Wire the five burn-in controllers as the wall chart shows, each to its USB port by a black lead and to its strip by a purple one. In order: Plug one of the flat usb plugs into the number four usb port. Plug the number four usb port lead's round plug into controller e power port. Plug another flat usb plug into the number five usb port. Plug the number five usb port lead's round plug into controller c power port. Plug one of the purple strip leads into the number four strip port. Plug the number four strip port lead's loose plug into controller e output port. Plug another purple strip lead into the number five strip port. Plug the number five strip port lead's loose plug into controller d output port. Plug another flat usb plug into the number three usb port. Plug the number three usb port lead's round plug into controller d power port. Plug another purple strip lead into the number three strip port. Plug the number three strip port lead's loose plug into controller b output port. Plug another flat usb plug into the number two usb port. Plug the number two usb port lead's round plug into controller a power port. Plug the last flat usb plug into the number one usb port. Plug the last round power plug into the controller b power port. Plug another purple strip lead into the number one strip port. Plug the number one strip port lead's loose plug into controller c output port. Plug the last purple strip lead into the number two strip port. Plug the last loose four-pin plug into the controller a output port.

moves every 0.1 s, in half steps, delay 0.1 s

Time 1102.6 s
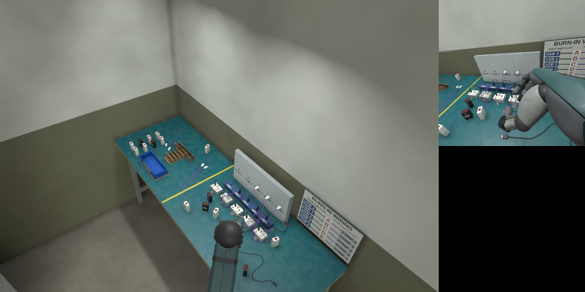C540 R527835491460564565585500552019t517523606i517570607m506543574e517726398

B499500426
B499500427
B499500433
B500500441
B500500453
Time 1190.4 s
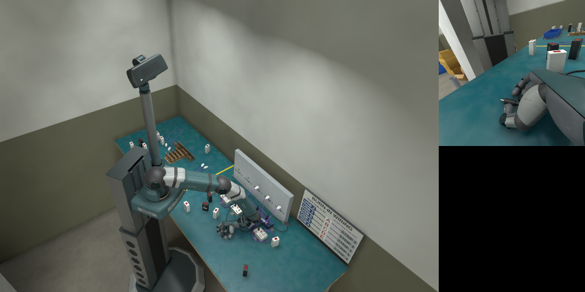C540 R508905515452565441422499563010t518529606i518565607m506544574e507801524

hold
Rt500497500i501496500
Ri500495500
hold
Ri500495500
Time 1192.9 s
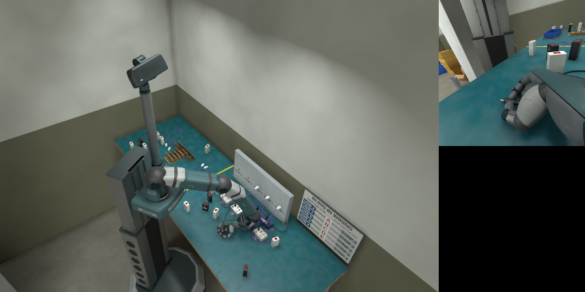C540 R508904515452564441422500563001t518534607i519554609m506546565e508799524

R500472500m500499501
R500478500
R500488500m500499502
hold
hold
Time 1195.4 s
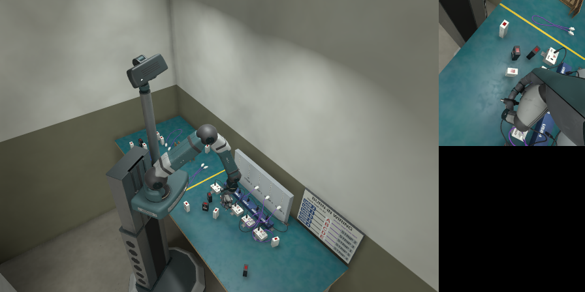C540 R518864537518580443464559572001t518534607i519554610m506545563e487725536

R514478525511516469500
R520478526513516470500
R528478527513516470500
R540478527515518470500
R549478524515518472500
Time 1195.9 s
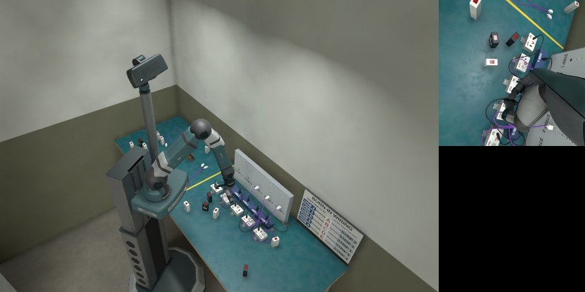C540 R525858544531579448492557582001t518534607i519554610m506545563e481719536

R555478523516518474500t501514492i503483488
R557478524516518474500
R559478526519518473500
R559478526519518473500
R557478526520516475500t501518489i504480485
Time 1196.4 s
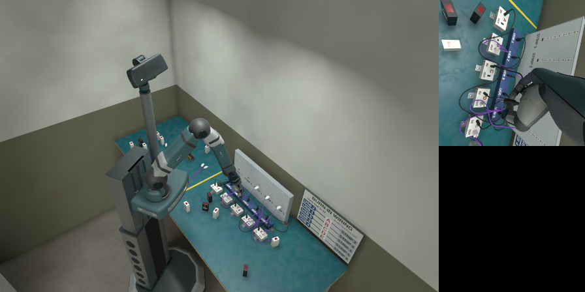C540 R541852551542578454519542589001t518534607i519553610m506545562e480718536

R557478526520516475500t502521486i505478482
R559478526522516475500t503523484i506476479
R557478526522516475500t503526482i506474477
R556478528522514475500t503528479i507473474
R556478528522512475500
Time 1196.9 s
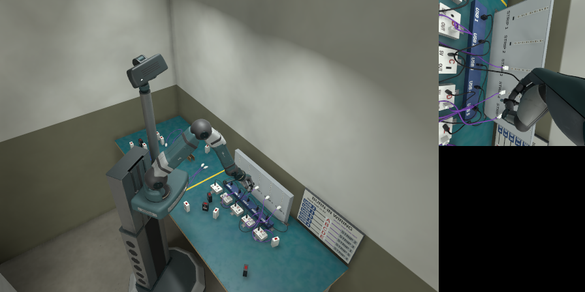C540 R557846557552576462539518590000t518534607i519554610m506545562e483720536

R551480525522510477500t504528479
R543482521519510481500
R528488515514506486500
R519492509510504491500t503527480i507473474
R509496506505502495500t503523484i506475479m500501499
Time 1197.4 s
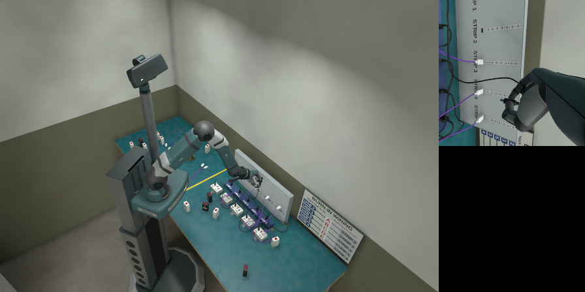C540 R567842562561573469547499588000t518534607i519554610m506545562e485724537

Rt502520487i505478482m500501498
Rt501516490i504481486
Rt501515491i504483487
Rm500499501
hold
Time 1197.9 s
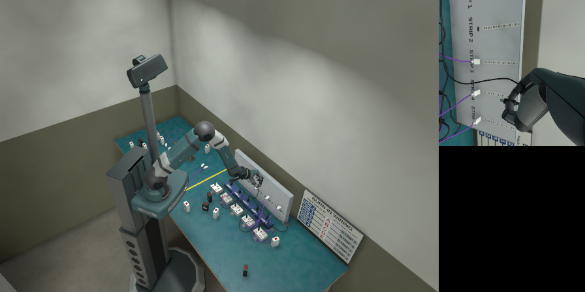C540 R567842563561573469547498588001t518534607i519553610m506546561e485724538

R498500498
hold
R500500498
hold
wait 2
B497500496
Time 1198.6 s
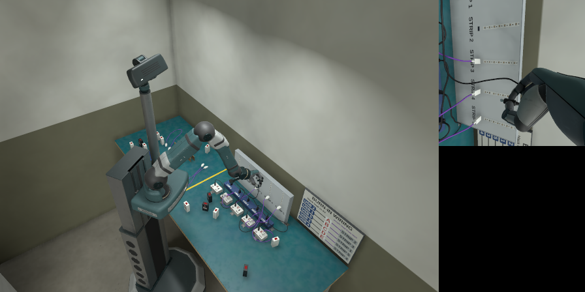C540 R567842562561573469547498588000t518534607i519553610m506545562e486724537

B488500484
B475501468
R496498499 B463502453
B453502442
R498498498 B447503435
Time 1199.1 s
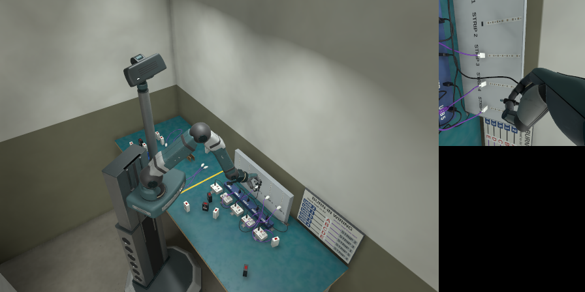C540 R560842551558573463556498583000t518534607i519553610m506545562e474724534

B443504429
B444504429
B448503436
B455502445
B464502456
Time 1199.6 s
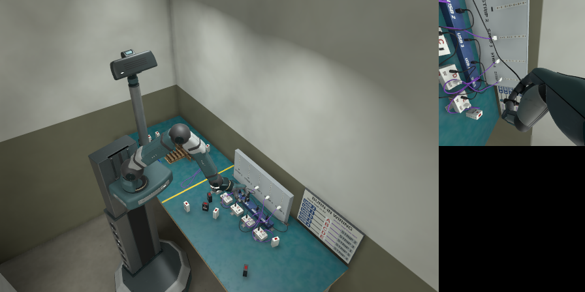C540 R538842528547573450575498567000t518534607i519553610m506545562e452724533

B477501470
R502502498 B490500488
R504502501 B493500498
B485500497
B473501493
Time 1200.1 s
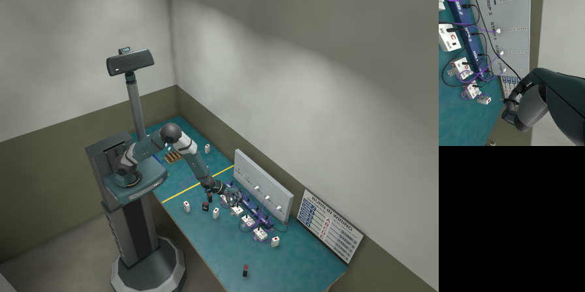C540 R531843523543573447579498561000t518534607i519553610m506545562e445724535

B461501491
B451501491
B444501490
B438501487
B434501486
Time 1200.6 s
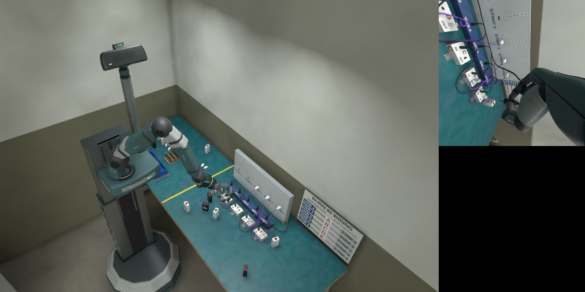C540 R514842535541573445582498558000t518534607i519553610m506545562e427724552

B432501485
B432501484
B433501485
B438501486
B445501488
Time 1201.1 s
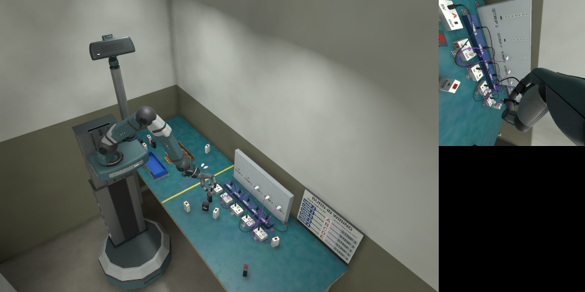C540 R490842555538573443585498553000t518534607i519553610m506545562e405724575

B452501490
B462500492
B473500495
B485500497
hold
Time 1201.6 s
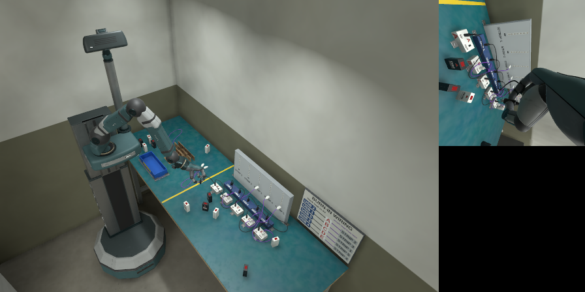C540 R477842567536573442586498551000t518534607i519553610m506545562e394724588

hold
hold
hold
hold
hold
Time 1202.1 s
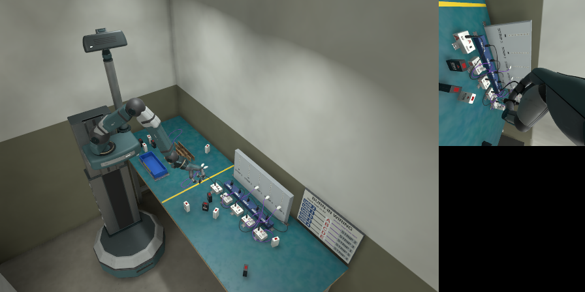C540 R476842567536573442586498551000t518534607i519553610m506545562e394724588

hold
hold
R508502503
R521506510500498500500
R538512516498494498500
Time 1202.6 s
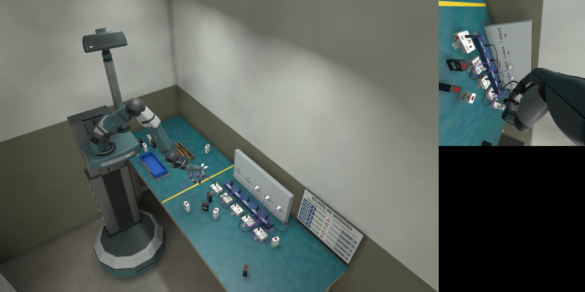C540 R477843567536573442586498551000t518534607i519553610m506545562e395725588

R555516525498492498500
R569522538498490498500
R580526546498490498500t501516490i504482486m500500501
R583528550499488496500t502519488i505479484
R583528552499490496500t503522486i506477481
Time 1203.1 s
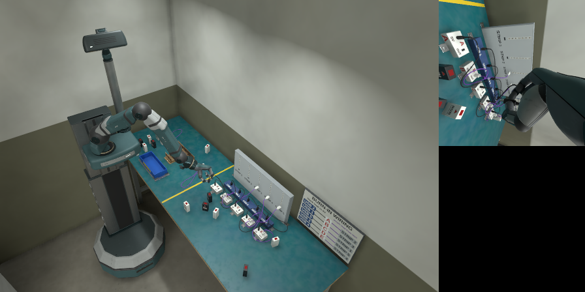C540 R495848575542571444582497557000t518534607i519553610m506545562e404736592

R578530555499490496500t503524484i506475479
R572534554499490496500t503526481i507474476
R557546546499492496500t504529479i508472473
R543560535500494498500
R524576524500496498500
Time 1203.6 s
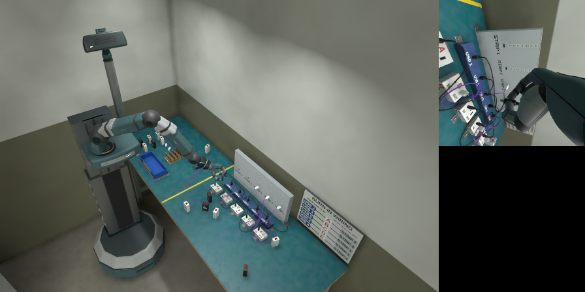C540 R513858587548570447577496564000t518534607i519553610m506545562e412754597

R512586514t504528478
R503586507
R499580504
R497570504
R500558502t503526481i507473475
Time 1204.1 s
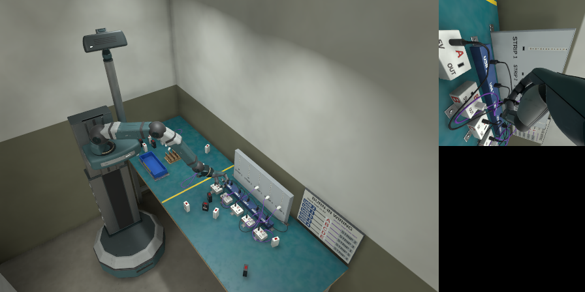C540 R516879589549570447576495565000t518534607i519554610m506545562e416773598

R500544502
R500536502t502522484i506476479m500501499
R500524502t502519488i505479483m500501498
R498516502t501515491i504483487
Rm501500500
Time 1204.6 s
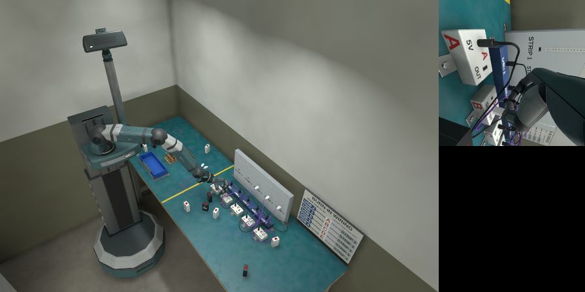C540 R516889589549569447576495565000t518534608i519553610m506546562e416781598

hold
hold
R500500500
hold
R500504500497498495500m499499501
R498508500495498491500
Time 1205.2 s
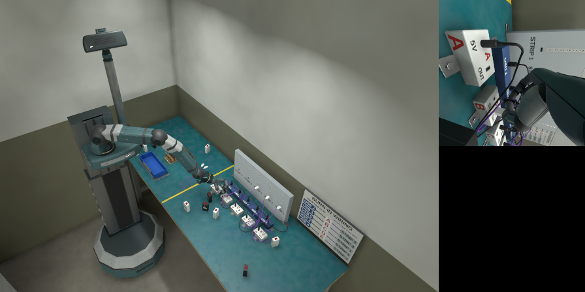C540 R516890589550568447576495565001t518534607i519553610m507545562e416782598

R498514500496498487500
R498516500496498487500
R500512500495498491500
R500508500
R500506500
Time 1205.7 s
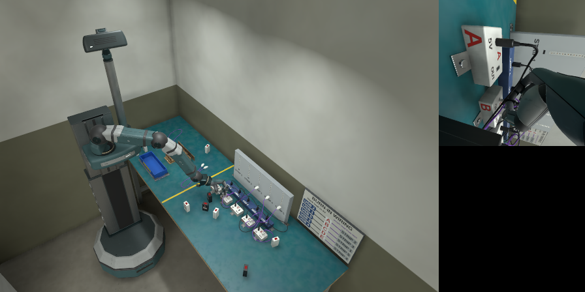C540 R516893589557562446574491567000t518534607i519553610m506545562e416788598

R498508500
R498508500
R498510500t502517490i504482486
R498512500t502519488i505480484
Rt503522486i506478481
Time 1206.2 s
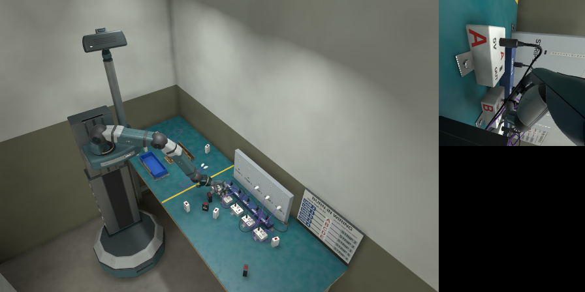C540 R516894589557562446574490567000t517534607i519553610m506545562e415789598

R498510500t503524483i506476478
Rt504526481i507474476
Rt504528479i507472473
hold
hold
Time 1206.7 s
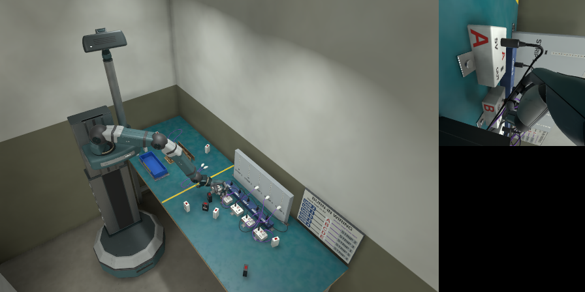C540 R516894589557562446574490567000t517534607i519554610m506545562e415790598

R498510500
R498514500
R496516499
R496520499
R496522497
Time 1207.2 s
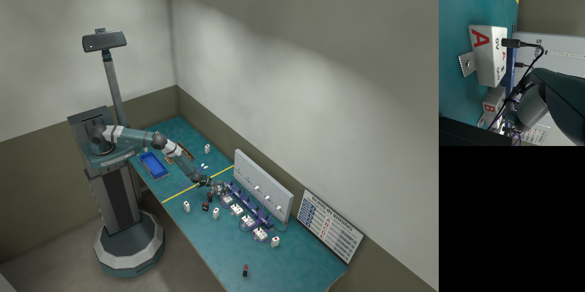C540 R516895589557562446574490567000t517535607i519554610m506545562e415790598

R496524497
R496526499
R496520499
hold
hold
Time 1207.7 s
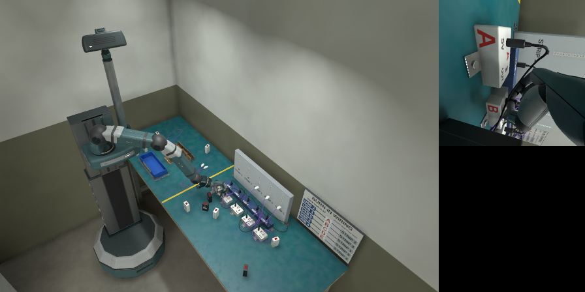C540 R516896589557561446574490567000t516535606i518554611m506545562e415792598

R496516499
R496512499
R496508499
R496506499
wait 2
R496506499t505525483i507474477m500500501
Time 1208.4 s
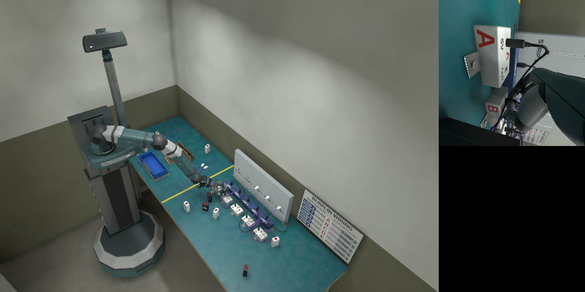C540 R516896589557562446574490567000t516535607i519554611m506545562e415791598

Rt503513492i503489488m500499505
Rt501496499i499508496m500499509
Rt500490500i498516497m500499510
Rt500487502i498517499
R500498500t500488503i498511501m500500502
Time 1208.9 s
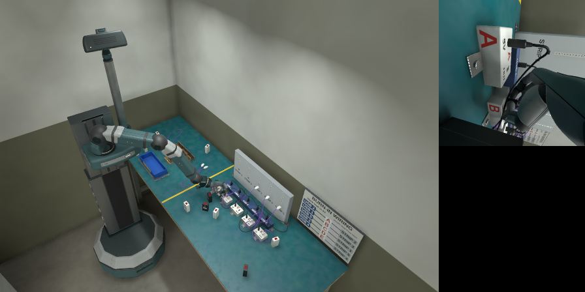C540 R515897589557562446574491567009t517530606i518565607m506543572e415791598

Rt501492500i500503500m500500502
Rt501495499i500499500
hold
hold
R495498503t501500500
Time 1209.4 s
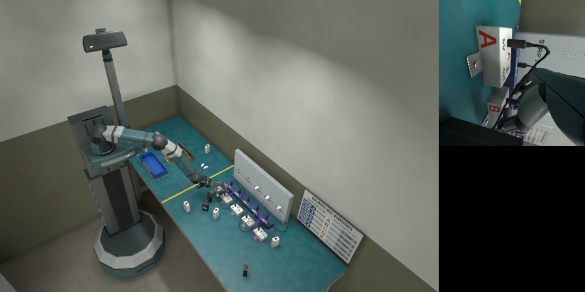C540 R515897589557562446574491567022t517520606i517571607m506543575e415791598

R490492509t501501500
R486484514500498500500t500502500
R483480515500498500500t500503500
R483480515500498500500
R486482514500498500500
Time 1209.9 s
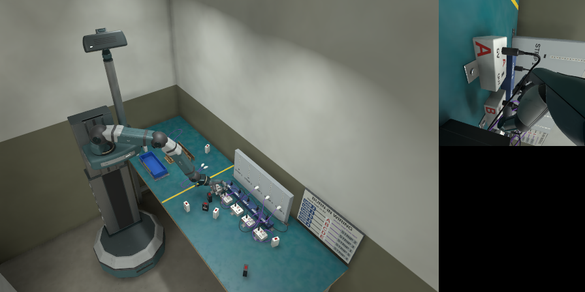C540 R512893592557562447573491568020t517522606i517570607m506543575e416785599

R488482510
R493476503
R498460500
R500438498
R500416500
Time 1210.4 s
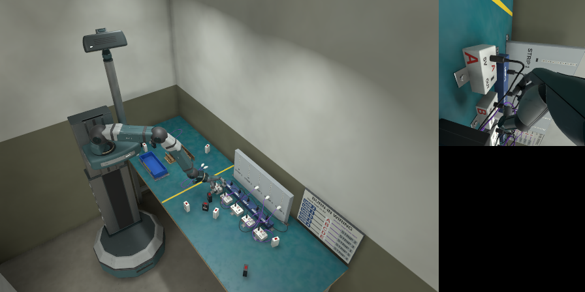C540 R510886594558562447572491568019t517523606i517570607m506543575e416774600

R500400500
R500392498
R501390496
R501396496
R500408498
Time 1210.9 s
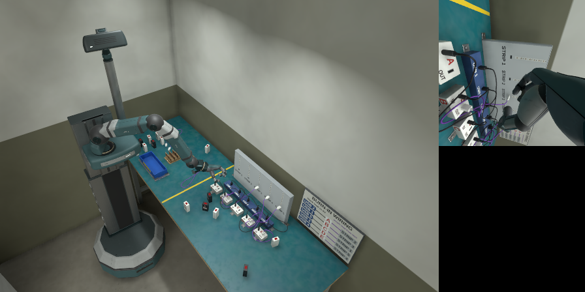C540 R510859594558562447572491568019t517523606i517570607m506543575e411750600

R500428498
R500450498
R500472498
hold
hold
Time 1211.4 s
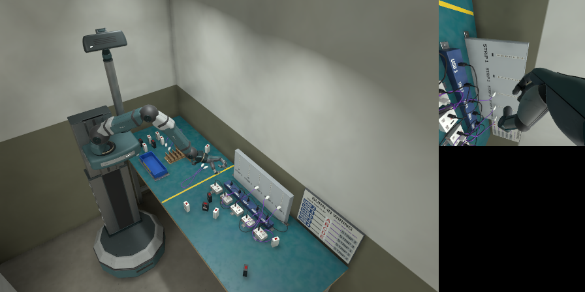C540 R510845594558562447572491568019t517523606i517570607m506543575e407742600

hold
R499502504504502501500
R496502512508502499500
R492506521514504500500
R489510531522506502500
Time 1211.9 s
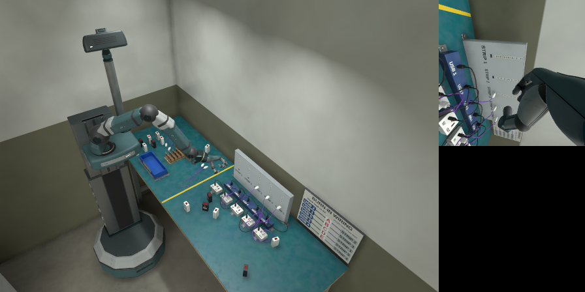C540 R510845596557565450574487566019t517523606i517570607m506543575e407742601

R485514540528508503500
R483516544532510501500
R482516546534512502500
R482516546534512504500
R480516547534510504500
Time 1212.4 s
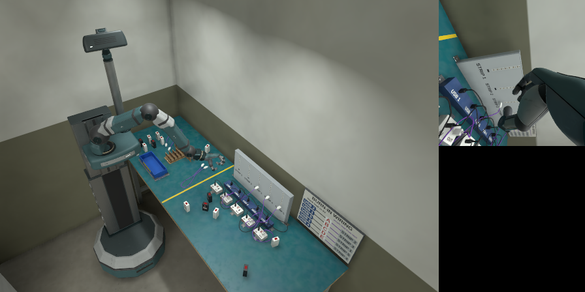C540 R505850608551579466580471553019t517523606i517570607m506543575e407742605

R478516545534512504500
R478516545534512504500
R479516543534512506500
R477516543534512506500
R477516543534512506500
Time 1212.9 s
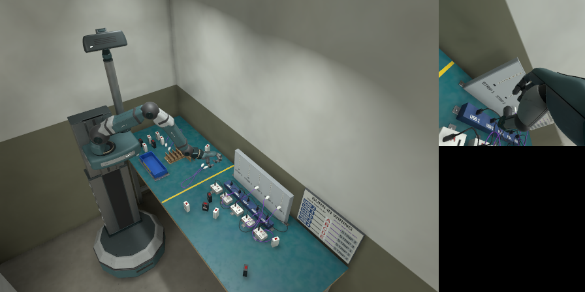C540 R499855620545588487586461533019t517523606i517570607m506543575e407743609

R475518542532512505500
R475518540532512505500
R475518540534512506500
R475520540533512508500
R473520538533512508500
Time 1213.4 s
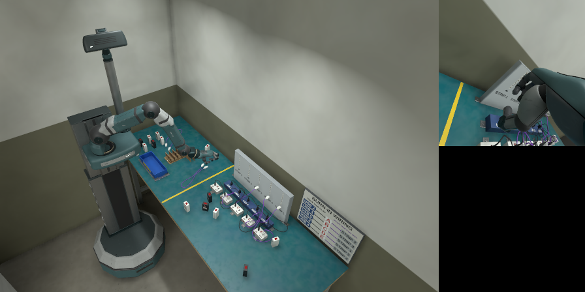C540 R493860631540591509590459511019t517523606i517570607m506543575e407745613

R473518538531512507500
R471518538531512507500
R469520538533512508500
R469520538533512509500
R472518536533512509500
